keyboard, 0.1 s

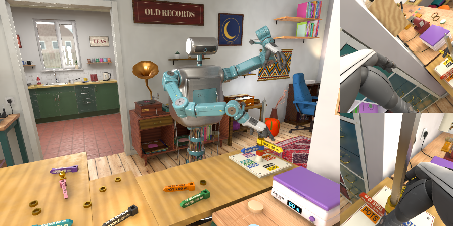R 466 406 974, 43 84 34, 63 0 -78, 71, tips 16 -12 123, 15 104 124, 6 43 74. L 594 64 1183, 0 100 0, -41 0 91, 96, tips 15 12 123, 21 -106 124, 4 -106 125. Base. Camera 559, -1 26 97, 100 3 0

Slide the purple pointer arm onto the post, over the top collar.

R> a5 r3 s4 x11 thumb 1 6 0 index 0 -5 0
